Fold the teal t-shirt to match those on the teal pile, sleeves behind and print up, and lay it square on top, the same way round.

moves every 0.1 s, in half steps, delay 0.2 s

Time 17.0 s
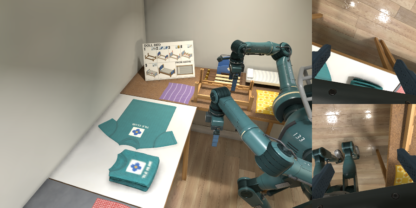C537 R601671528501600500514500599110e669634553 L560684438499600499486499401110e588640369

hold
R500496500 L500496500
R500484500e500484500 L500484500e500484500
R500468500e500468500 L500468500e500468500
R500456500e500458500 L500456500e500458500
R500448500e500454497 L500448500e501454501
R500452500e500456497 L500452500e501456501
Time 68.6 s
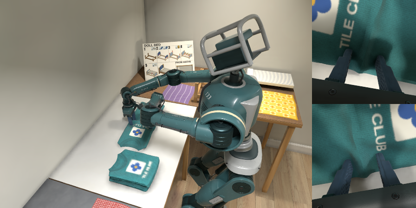C537 R455740529509600497475500403039e521670550 L486740522481598506525499597042e489661448

hold
hold
R500510500500500500497 L500508500501500499497
hold
R501510501499500499497
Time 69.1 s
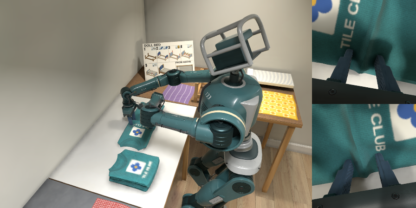C537 R455740529509600497475499403037e521670550 L486740522481598506525499597037e489661448

hold
R501508499499500499497 L500508500500500500495
hold
R500510500500500500497 L500508503500500500497
hold
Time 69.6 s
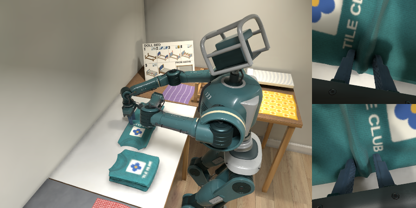C537 R455740529510599497475499403030e521670550 L486740522481598506525499597030e489661448

R501510501500500500496 L500506500501500499497
L500508500
R501508501 L500508500500500500497
R501508501499500499500
R501510501499500499495 L500508500499500499496
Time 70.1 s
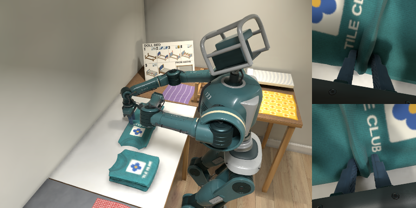C537 R455740529509600497475499403026e521670550 L486740522481598506525499597025e489661448

hold
hold
hold
R501508499499500499494 L500508500501500499495
hold
R500510500 L500508500500500500497
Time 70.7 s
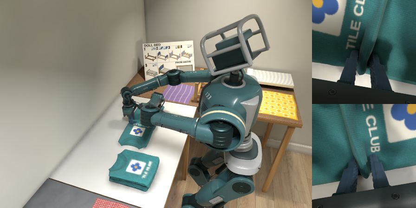C537 R455740529509600497475499403018e521670550 L486740522481598506525499597018e489661448

hold
R500510500500500500493 L500508500500500500495
hold
R501510501
hold
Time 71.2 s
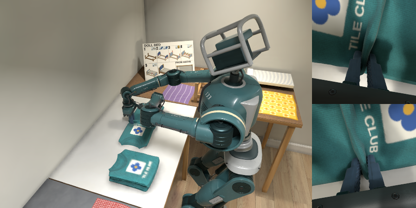C537 R455740529509600496475499403012e521670550 L486740522481598506525499597012e489661448

R501508501501500499494 L500508500500500500494
R501510501501500499494 L500508500500500500494
hold
R501508501499500499500
hold
R500510500
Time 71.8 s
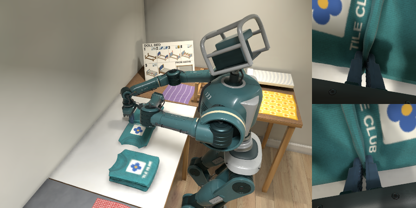C537 R455740529509600497475499403007e521670550 L486740522481598506525499597008e489661448

hold
hold
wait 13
R501508501
hold
R501510501
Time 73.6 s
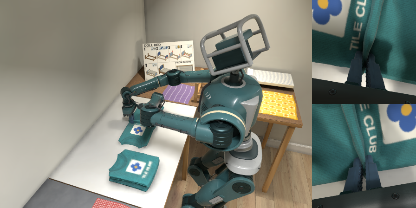C537 R455740529510599496475499403007e521670550 L486740522481598506525499597008e489661448

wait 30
R500500500 L500498500
R500490500 L500488500
R501482501 L499480501
R501474501 L501474501
R500470500 L501470501
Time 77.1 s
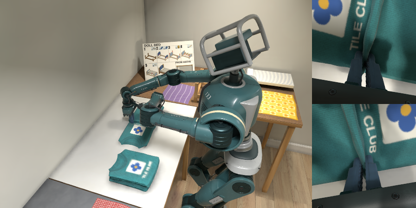C537 R455739529510599496475499403007e521669551 L486739522481598506525499597008e489660447

R499468499 L500468500
R499466499 L499466499
R500464500 L500464500
R500462500 L501464501
R500462500 L500462500
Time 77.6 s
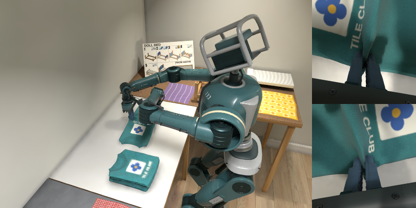C537 R455730529510599496475499403007e521665553 L486730522481598506525499597008e488655446

R500460500 L500460500
R500458500 L500458500
R500458500 L500458500
R500458500 L500458500
R500458500 L501458499
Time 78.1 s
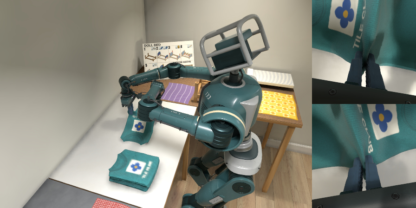C537 R455718529510599496475499403007e521660555 L486718522481598506525499597008e487649445

R500456500 L500456500
R500456500 L500456500
R500454500 L500456500
R501456499 L500458500
R500458500 L500458500
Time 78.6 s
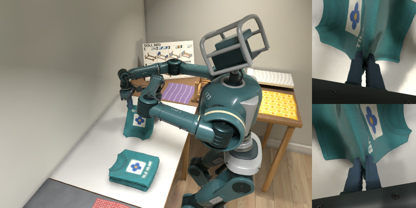C537 R455708529510599497475499403007e521654555 L486708522481598506525499597008e488643444

R500460500 L500456500
R500458500 L500458500
R501460499 L501460499
R501460499 L504462499
R504462499 L504462499
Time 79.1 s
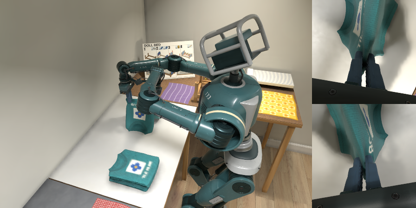C537 R455696529510599497475499403007e521648554 L486696522481598506525499597008e488637444

R506464497 L504464499
R507468499 L506468497
R507470499 L507468499
R506470497 L507470499
R506472497 L507474499
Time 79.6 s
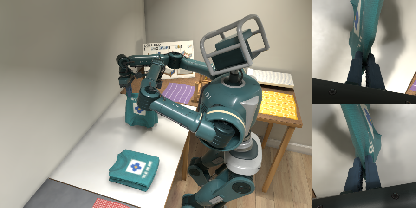C537 R457687529510599497474499403007e521644555 L488687521481598506525499597008e489633443

R506478497 L507478499
R504480499 L504480499500502497500
R503488500 L501488499
L500496500500500500500
L500500500
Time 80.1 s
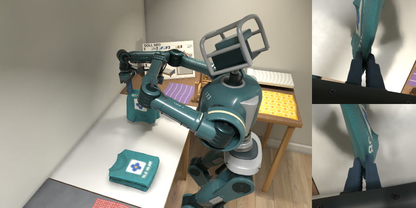C537 R458680528510599497475499403007e522641555 L489680521482598506525499597008e490630443

hold
R500500500
hold
hold
hold
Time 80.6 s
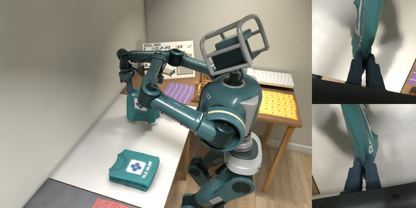C537 R458680528510599497474499403007e522641555 L489680521482598506525499597008e490630443

hold
hold
hold
hold
hold
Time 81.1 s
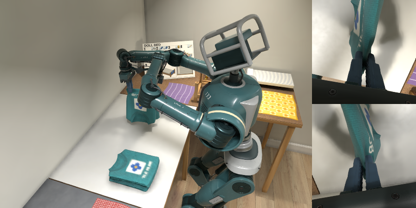C537 R458680528510599497474499403007e522641555 L489680521482598506525499597008e490630443

hold
hold
hold
hold
hold
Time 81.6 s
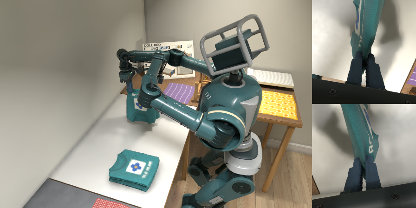C537 R458680528510599497475499403007e522641555 L489680521482598506525499597008e490630443

hold
R496494504500504503500 L496494496500506503500
R493488507500510503500 L490490493501512504500
R489486509500516503500 L486492492501516504500
R487490507501518504500 L483496489501518504500
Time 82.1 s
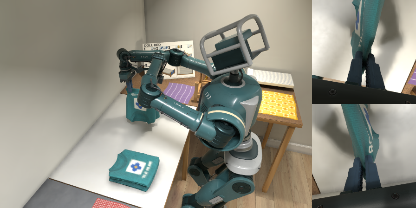C537 R457679529508600496470499405007e522640555 L488679520480598508531499595008e490629441

R487492510501520504500 L480498489501518504500
R487492510500520506500 L477498489501520504500
R485492510500522506500 L474496489500522506500
R486492511500522506500 L473496488500522506500
R486490511500522506500 L473496488500524506500
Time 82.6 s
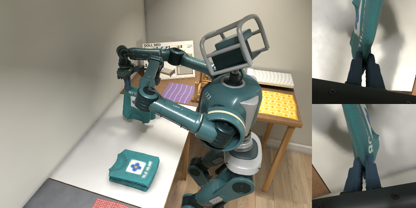C537 R453677531504600495454498411007e522639554 L482678517478597512546500589008e487630436

R486490511500526506500 L472496486500526506500
R485490510500526506500 L470494488500526506500
R485490510500526506500 L467494488500526506500
R486490511500528506500 L465496488499528507500
R486490511499530507500 L463496486499528507500
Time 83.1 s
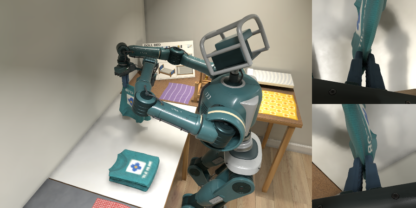C537 R450674534497600495435495424007e522637553 L474677514476596517565503576008e485631429

R487490510499528507500 L462494488499528507500
R487490510499528507500 L460492489499530507500
R487490510497530509500 L460494489497530509500
R487490510497530509500 L460494489497530509500
R489490509497530509500 L460492492497528509500
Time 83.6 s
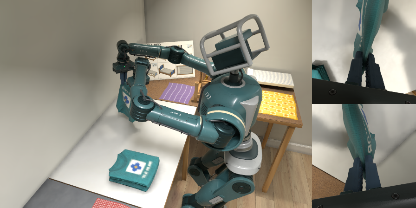C537 R446671537489599495418489444007e523636555 L464676511475594522583509555008e484633424

R489492506496530507500 L459492491497528509500
R489492506496528507500 L457492492497530509500
R489492506496528507500 L459492493496530507500
R490492504496528507500 L460490495496528507500
R492494503496528507500 L460490495497528509500
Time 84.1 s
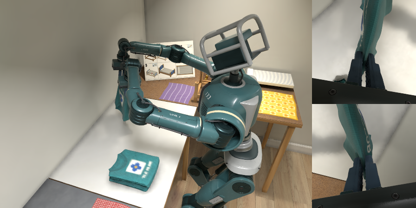C537 R443669539481598496407481469007e524636556 L453674508475593525594517531008e483634422

R492494503497528509500 L460490495496528510500
R492494503496526507500 L462490496494526509500
R492494503494526509500 L462490499494526509500
R492496500494524509500 L465492499496524507500
R492496500496524507500 L466492498496524507500
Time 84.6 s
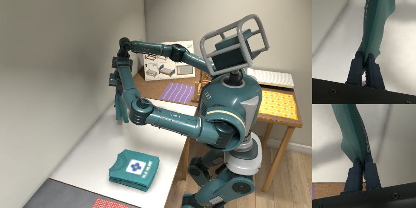C537 R440667539473596498404472496007e525635559 L441671507475593528597525503008e483635423

R492496500494522506500 L467490499496522507500
R493496499494520506500 L469490500496522507500
R493498499496520507500 L470490502496520507500
R493498499496520507500 L472490500496518507500
R494498497496518504500 L476492502496516507500
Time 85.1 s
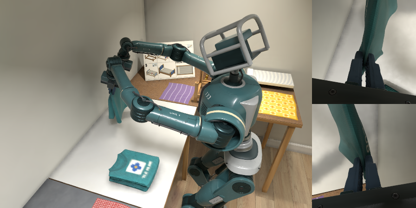C537 R438667539467594499407468515007e526635560 L434669507476593529594530485008e484635428

R494498497496514504500 L477494500496516507500
R496498499497512506500 L480494500497514506500
R497500500497508503500
L497498500499502501500
hold
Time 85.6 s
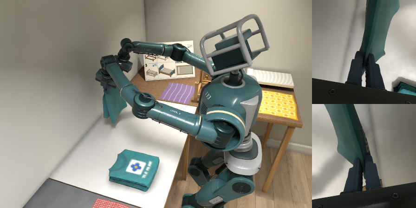C537 R437666538463593500411465528007e526636561 L428667507475592529590533472008e485634432

hold
hold
hold
hold
hold
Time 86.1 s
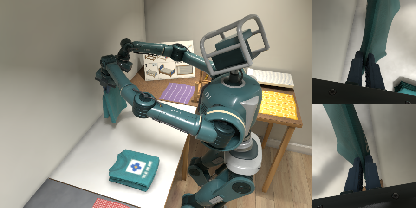C537 R437666538463593500410465527007e526636560 L428667507475592529590533472008e485634432

B499502500
B498505500
B496509500
B495513500
B493516500
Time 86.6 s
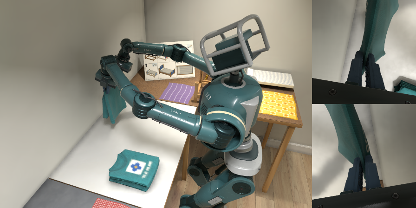C537 R437667536463593500410465527007e526636558 L429667505475592529590533472008e485634430

B492520500
B491523500
B489527500
B488530501
B487532501
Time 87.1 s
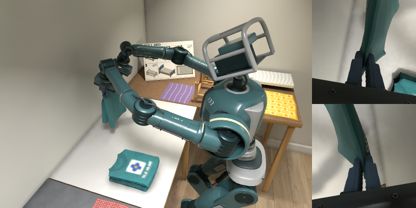C537 R438667522463593500410465527007e527636546 L430667491475592529590533472008e486634418

B487534500
B486536500
B485537500
B485538500
B485539500
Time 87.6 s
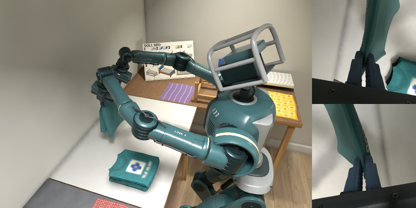C537 R440666502463593500410465527007e529636526 L431667471475592529590533472008e488634398

B484540501
B485538501
B485537500
B486537500
B486535500
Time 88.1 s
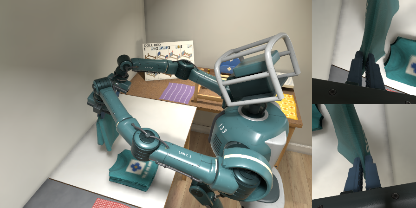C537 R442666481463593500410465527007e530636504 L433667450475592529590533473008e490634375

B487533500
B487531500
B489528501
B490526501
B491523500
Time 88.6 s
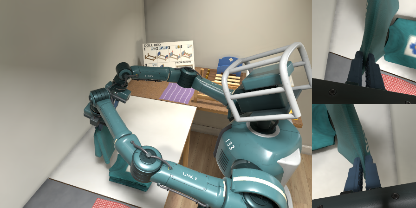C537 R443666463463593500410465527007e532636485 L435667432474592529590533473008e491634357

B492519500
B494515500
B496511500
B497507500
B499503500
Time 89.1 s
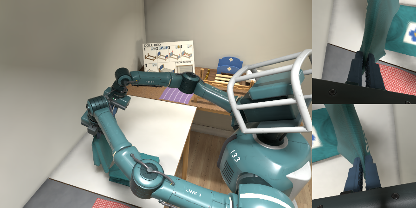C537 R444666452463593500410465527007e533636475 L435667421475592529590533473008e492634346

hold
hold
hold
hold
hold
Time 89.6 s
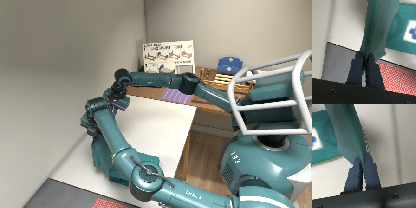C537 R444666452463593500410465527007e533636474 L435667421475592529590533473008e492634346

hold
hold
hold
R496504504501502504500 L493506504501502504500
R489510509503504508500 L486510509503502508500
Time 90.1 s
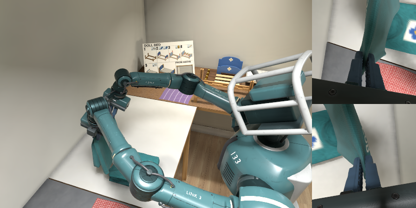C537 R444666452463593500411464527007e533636474 L435667421474592529590534473008e492634346

R486514511503504511500 L483514511502502510500
R487514513504502513500 L483514511503502511500
R489516511504502513500 L486518511502502513500
R489518511503504511500 L487518510502502513500
R492522511503504511500 L487520510502502513500
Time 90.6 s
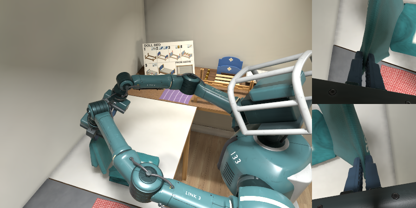C537 R440670454454589504416454528007e534638478 L431671424466589531586543472008e492637345

R494524509503502511500 L490520507503502511500
R497524506502500510500 L494522506503502508500
R500524503501500507500 L499526504503502508500
R507526501500502506500 L507528501501500507500
R513528498501500504500 L513528496501500504500
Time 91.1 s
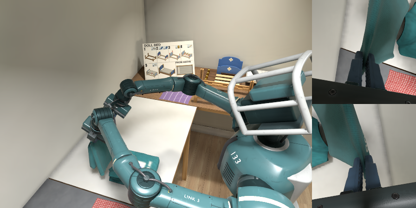C537 R440676456447585506420448528007e537642482 L430677426459585534581550471008e490640343

R520530497501500504500 L520530494501500504500
R523530494501500504500 L523530494
R525530494 L523530494500500503500
R523528494501500501500 L521528493
R523528494501500501500 L523528491500500503500
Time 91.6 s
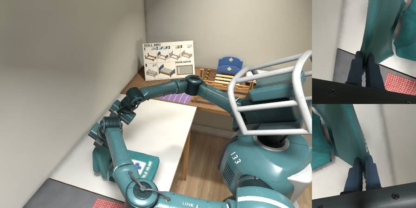C537 R445684455444583507422445528007e541646488 L435684424456583534580554472008e489643336

R524528493500500503500 L523528491
R524526493 L524526493
R524526493501500501500 L525526491501500501500
R524524493501500501500 L525526491500500503500
R525524491 L525524491
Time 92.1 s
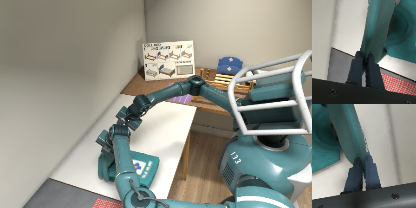C537 R451692453442581507423443527007e544649492 L441692422455582535579555472008e488645331

R527524493 L525524491
R525524491501500501500 L524522493501500501500
R525522491 L524522493
R524520493500500503500e511504511 L525522491
R524518493e514502511 L525520491499500501500
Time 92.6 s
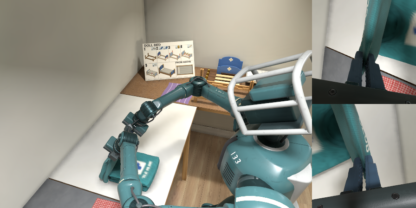C537 R459698450441581508423442527007e548652495 L449699420454581535578556473008e488648327

R524518493 L524518493
R524518493 L523518491
R521514493 L521512493
R523514494 L521514493
R520512494 L520512494501500501500
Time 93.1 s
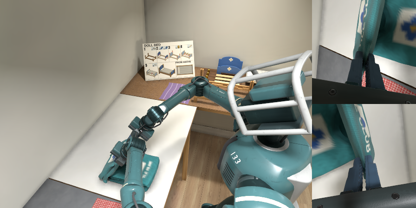C537 R464703449441580507424441527007e550654497 L454703418453581535578557472008e488649324

R517510494 L517510494
R516508496 L514508494
R510506498 L508506497
hold
hold
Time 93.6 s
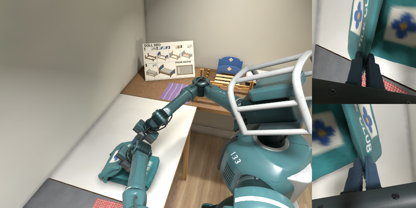C537 R469705448441580507424441527007e552655499 L459705417453581536577557473008e488650323

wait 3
R504504499501502501500 L506504497499500501500
R511510497 L513508496
R517514494501500501500 L517512494499500501500
R520514494 L518514493
R521516493e510530504 L521518493
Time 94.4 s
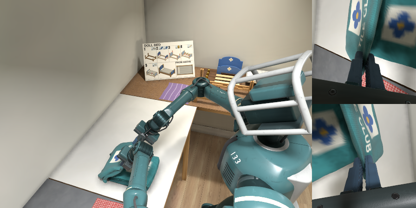C537 R470707447440580508424441527007e553656499 L460707416452581535577557472008e488651322

R523518494500500503500e513540504 L523520491
R525520494e516542504 L525520491500500503500
R527520493e514540503 L525520491
R525522491501502501500e513540501 L525520491
R525524491e514544500 L527524490
